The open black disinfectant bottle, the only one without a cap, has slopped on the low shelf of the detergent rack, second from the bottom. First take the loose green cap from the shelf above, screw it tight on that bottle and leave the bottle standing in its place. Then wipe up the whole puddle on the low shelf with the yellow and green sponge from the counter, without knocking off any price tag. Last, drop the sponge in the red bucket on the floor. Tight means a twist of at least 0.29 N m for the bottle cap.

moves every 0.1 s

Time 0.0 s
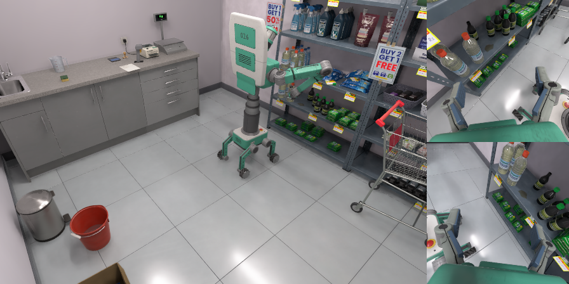C535 R690798873507559580600493496116e728698801 L649784958579561492496491400116e573684999

R499499499 L499499499
R499501499 L499501499
R499506500e500507500 L499506499e501508500
R500513500e500515500 L500513500e500515500
R500520499e500521501 L500520500e501522501
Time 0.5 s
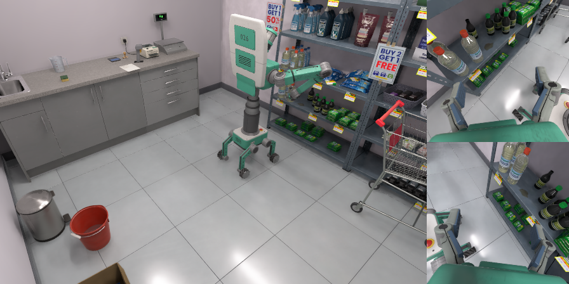C535 R690802873507559580600493496116e728702801 L649789958579561492496491400116e573688999

R499524499e501525502 L500523500e502525502
R499522500e501524501 L499522499e502524501
R500519500e500521500 L499519499e501521500
R500517499e500519500 L499517499e500519500
R499518499e500519500 L499518500e501519500
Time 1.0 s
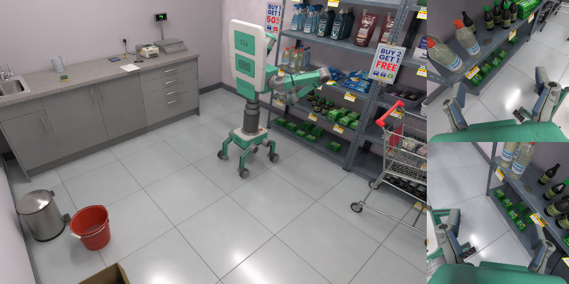C535 R690814873507559580600493496116e729714801 L649801958579561492496491400116e574700999

R499518500e500519500 L499518500e501520500
R500517500e500518500 L500517500e500519500
R500517499e500518500 L500517499e500519500
R499518499e500519500 L499517499e500519499
R499517500e499518500 L499517499e500518499
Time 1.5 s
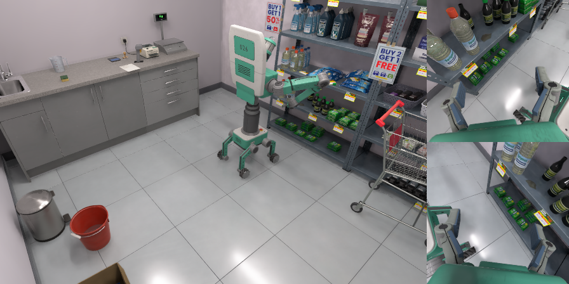C535 R690825873507559580600493496116e729724801 L649811958579561492496491400116e574710999

R499512500e498514499 L499513500e498514498
R499506499e499507499 L499506500e499508498
Le500502499
L500498499
R500500500
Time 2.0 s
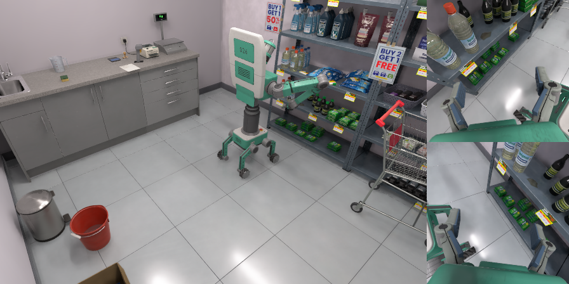C535 R690827873507559580600493496116e728728801 L649814958579561492496491400116e573714999

hold
R500499500500500500460 L499499499500500500478
R503495503500502499460 L501501497500501499500
R509490508501504499460 L504503494500502497500
R518482517501508498500 L509505489500503495500
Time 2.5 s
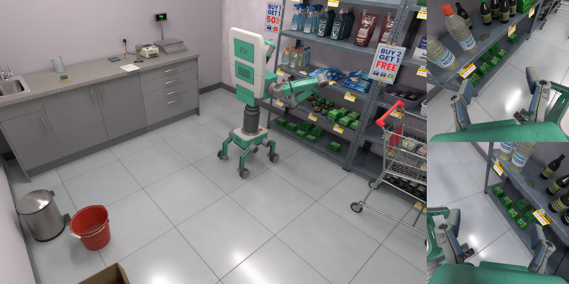C535 R693825876511559580599492492111e728726802 L651815956580559490494491401094e574716999

R526475524501511496500 L512507484500504493500
R529468527501514496460e488469522 L515511480500505490500
R530464528502516497475e486466521 L518513477500506489500
R527460527502517498500e483464519 L519513475500507488500
R524456525502517498500e479461518 L520513473501507488500
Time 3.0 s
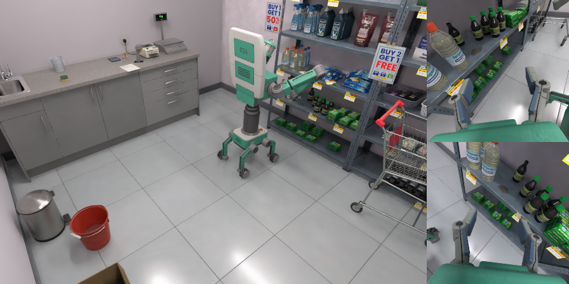C535 R708807890536556575593488465071e722710811 L660822945588543482483494402094e584733999

R518453522501517500500e473457517 L519513474500507488500
R513450520501518501500e468454515 L519513474500507487500
R506448517500518503500e462453512 L517512476500507488500
R498448513500517505500e455451508 L515511479500506490500
R488448508499516506500 L512507484500505493500
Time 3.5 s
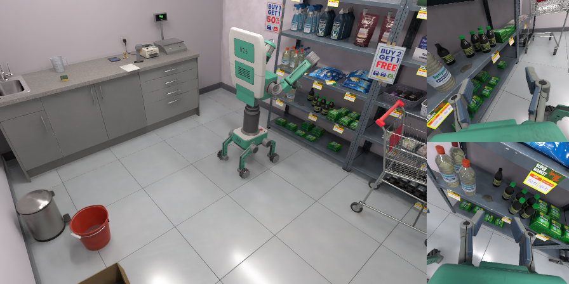C535 R712780900554558561578493438052e703685817 L670829932592525471470499404094e595752999

R479450504498514508500 L508505488500503495500
R472454500497512509500 L504502493500502497500
R468460496496510509500e455471485
R470469495496507508500e480487482
R478479495497504507500e500498484
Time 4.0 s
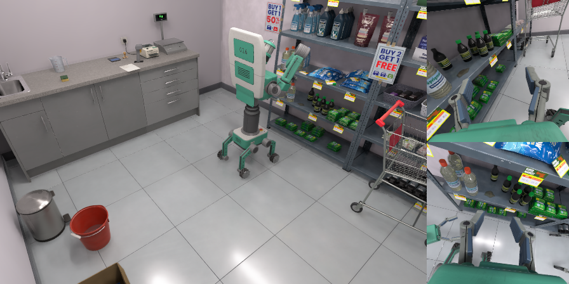C535 R697760900554569548566499425052e678667811 L671830930592522469468499405094e598756999

R489490496e507502491
R496496497e506503498
hold
hold
hold
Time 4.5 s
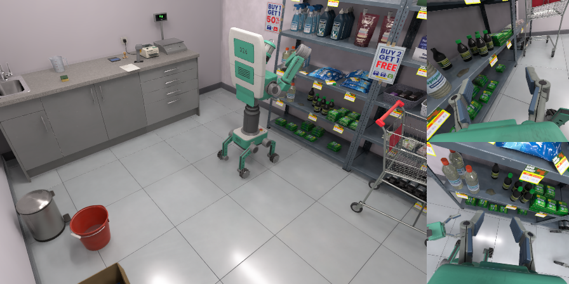C535 R695758899554571547566500425052e679667808 L672830930592522469468499405094e598756999

hold
L500498499
R501498498 L500497499
hold
L500498499
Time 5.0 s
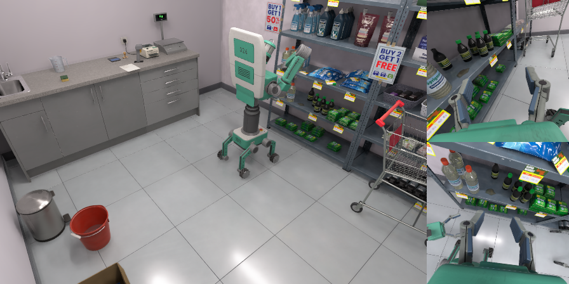C535 R696758899553571547566500425052e680667808 L672830930592522469468500405094e598756999

R499499499500501500500
hold
B501499500
B503494501
B507486503
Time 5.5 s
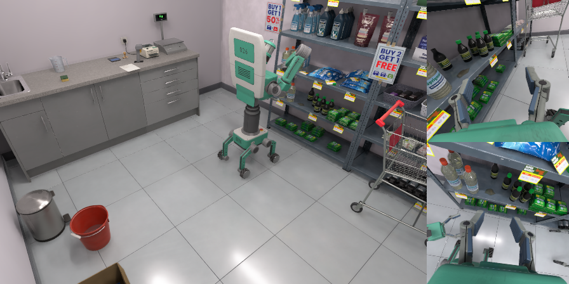C535 R696758899554571546565499424052e680667808 L673830930593522469468499405094e599756999

R502499497 L501499498501500500500 B512476506
B518467508
B522460510
B525453511
B528448512
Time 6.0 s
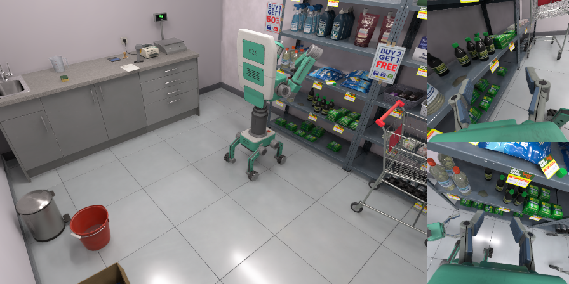C535 R716758891552571548568500426052e701667800 L691830922594522472471500404094e614756990

B531444514
B533442515
B533441514
B533440514
B533440514
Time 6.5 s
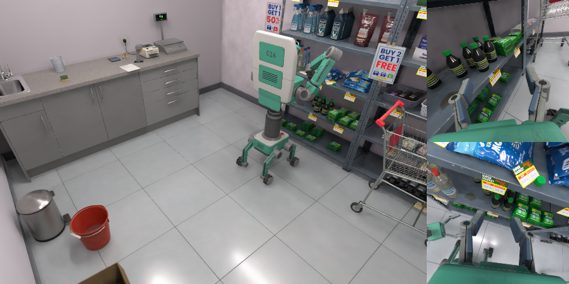C535 R747758883549571551572500430052e735667792 L720830912595522477477500403094e638756976

B532443514
B529447513
B526452512
B523458510
B519466508
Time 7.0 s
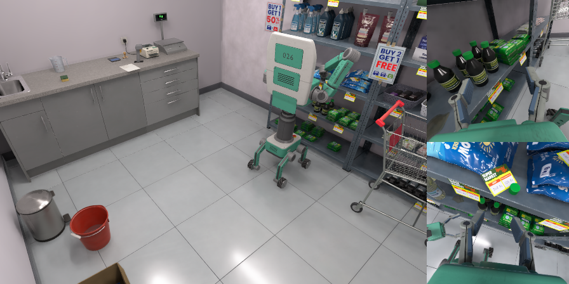C535 R773758876547571553575500434052e766667786 L745830905596522481481500402094e661756965

B514473506
B509482504
B504491502
hold
hold
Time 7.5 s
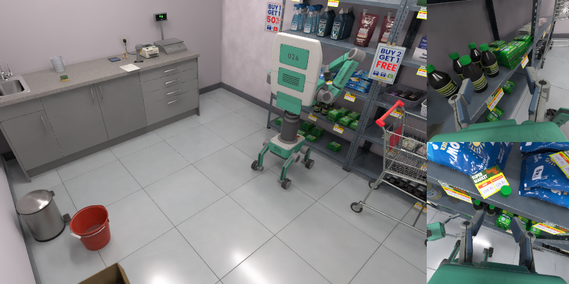C535 R779758875547571553575500434052e775667784 L751830903596522482482500402094e667756961

hold
hold
hold
hold
hold
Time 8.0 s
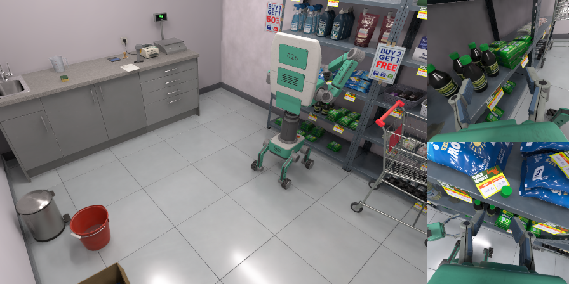C535 R779758875547571553575500434052e776667784 L751830903596522482482500402094e668756961

hold
R501499500498498501500e509504500
R502499502496495501500e518509498
R505500504494492502500e526514497
R507501505491490504500e526515497
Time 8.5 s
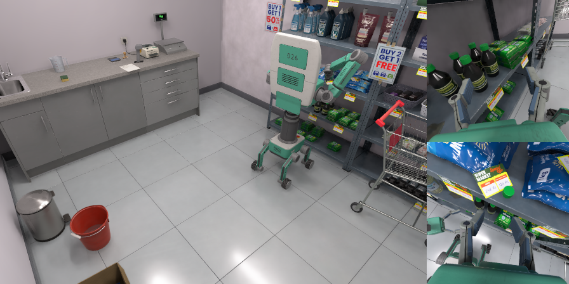C535 R780758877540576552581497441052e782670782 L751830903596522482482500402094e668756961

R508501505490489504500e524514498
R507501506489487504500e523515500
R507501506489487504500
R508501506489487504500
R508501506489487504500
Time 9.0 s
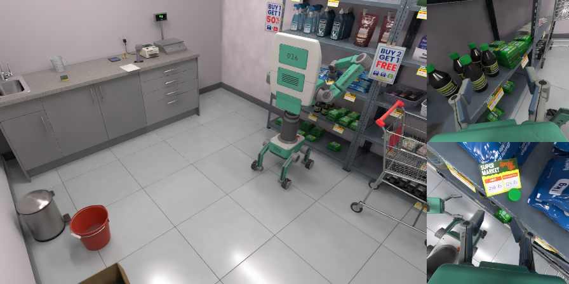C535 R784760881523588542592494462052e794678782 L751830903596522482482500402094e668756961

R508501506489487504500
R507501506489487504500
R507501506489487504500
R507501506489487504500
R508501506488487504500
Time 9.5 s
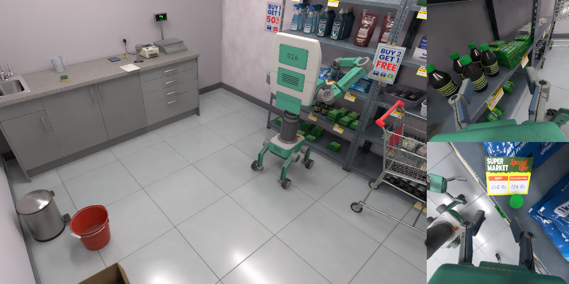C535 R789761884507596526599496486052e803688788 L751830903596522482482500402094e668756961

R509501507488487504500
R511502509489488503500
R516505513488489502500
R520506516488491501500
R519506515490494500500
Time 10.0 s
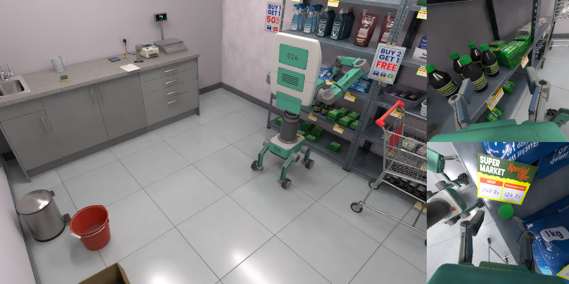C535 R797764891499600505600501506052e805697803 L751830903596522482482500402094e668756961

R514504510493496499500
R507501504
hold
hold
R500498499500500500500
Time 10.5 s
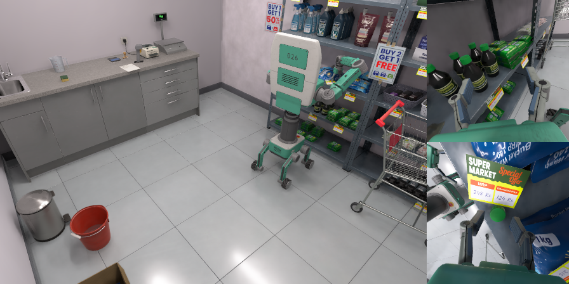C535 R800765893500600500600500509052e804699809 L751830903596522482482500402094e668756961

hold
hold
R500506499
R500513499
R500516499
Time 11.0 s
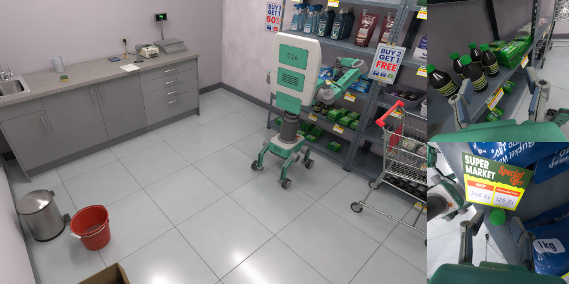C535 R800768893500600500600500509052e804700809 L751830903596522482482500402094e668756961

R499514499
R499508499
hold
hold
R499498499501500499460
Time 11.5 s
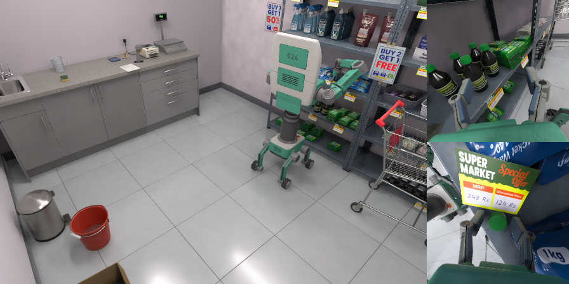C535 R800772893500600500600500509052e805702810 L751830903596522482482500402094e668756961

R499498499501500499460
R500499499500500500460
R500499499500500500460
R500499499500500500467
hold
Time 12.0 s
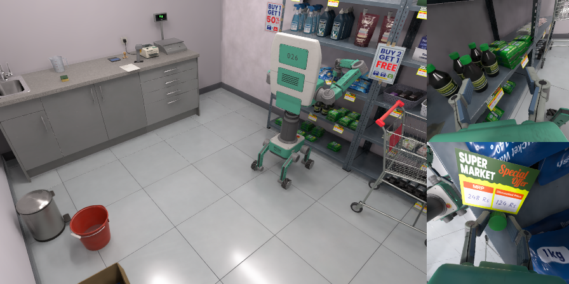C535 R800772893500600500600500508033e805702810 L751830903596522482482500402094e668756961

hold
hold
hold
hold
R499491498 L501499502500497500500
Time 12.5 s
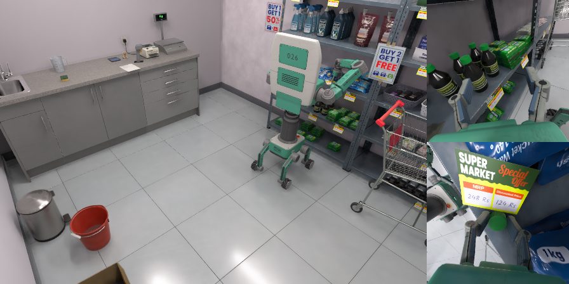C535 R800772893500600500600500509033e805702810 L751830903596522483482500402094e668756961

R498482497 L503500505500493500500
R492478493 L504500509500488500500
R484480486 L505501512500484500500
R473487477 L505502515500482500500
R465492470 L506503518501481500500
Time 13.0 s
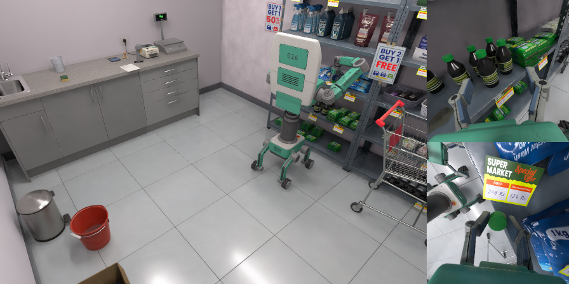C535 R791763886501600501600499509033e804696804 L753831910597522508508500400094e670761960

R460498469 L509504531501483500500
R458502471 L512506545500486500500
R456509477 L511506553500488500500
R455517485 L508505555500490500500
R457525494 L506505555500492500500
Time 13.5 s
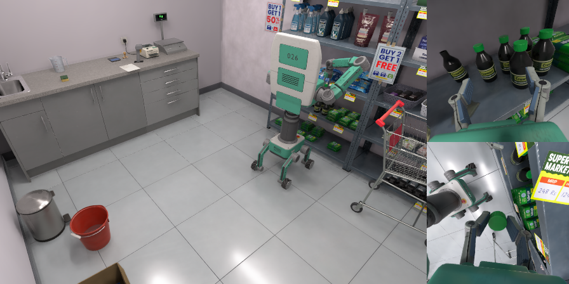C535 R769769875501600501600499509033e800689799 L759835935593522530531500405094e667763961

R460531501 L504505556500493500500e491493504
R463532505 L504505555500494500500e492496503
R467530506 L506505554500493500500e494499502
R475523504 L508507553500493500500e499503500
R483515502e491503516 L511507552500492500500
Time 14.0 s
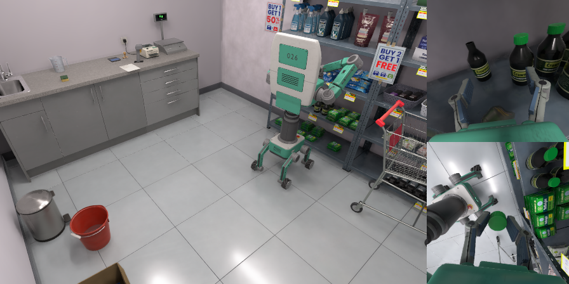C535 R752784878501600500600499508033e793691813 L762839965589521541542500409094e663762962

R492507500e495501509 L516507548500491501500
L520507542501490501500
L519506530501491500500
L516504518500494500500
L509501508
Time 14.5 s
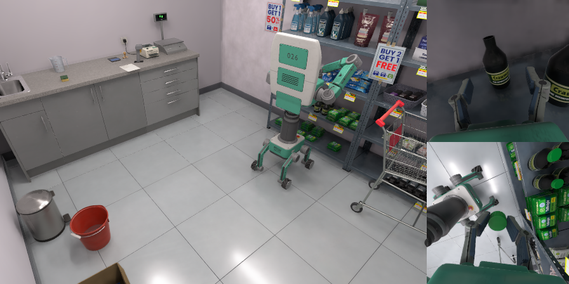C535 R751785878500600500600500509033e792691815 L771843983582521553554500416094e671767958

hold
L500498498500499500500
hold
L500498498
hold
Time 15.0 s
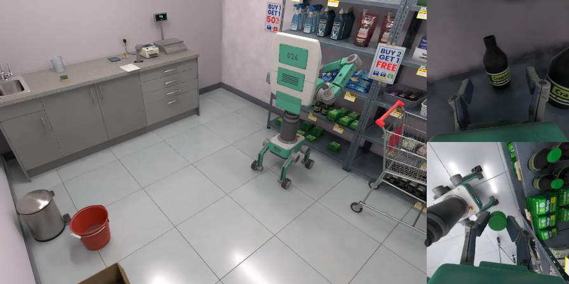C535 R751785878500600500600500509033e792691815 L771843983582522554555500416094e671767958

hold
hold
hold
hold
R500499499500487500500 L503499500
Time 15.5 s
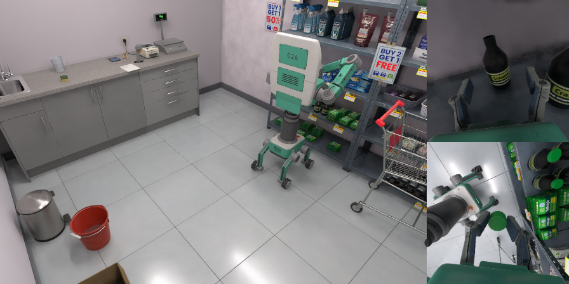C535 R751785878501600500599499511033e792691815 L771843983582522554555500416094e671767958

R500499499500473500500 L506499503500499500500
R500499499500465500500 L510500505500498500500
R500499499500461500500 L512500507
R500499499500457500500 L513502509500498500500
R500498499500454500500 L514503510500497501500
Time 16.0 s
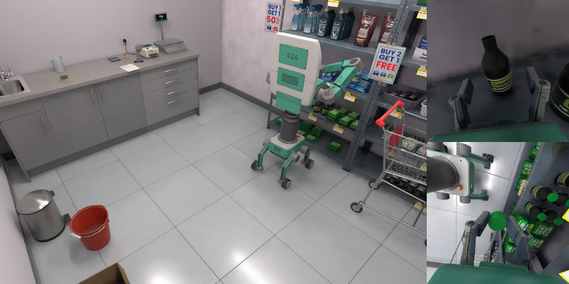C535 R751785878500600500569500573033e798698816 L777845987580522556558500418094e676770956

R500499499500451500500 L514503510500496501500
R500499498500449500500 L515503509500497500500
R500499499500448500500 L514504509501497500500
R500499499500447499500 L513504509
R500499499500446499500 L512502507500498500500
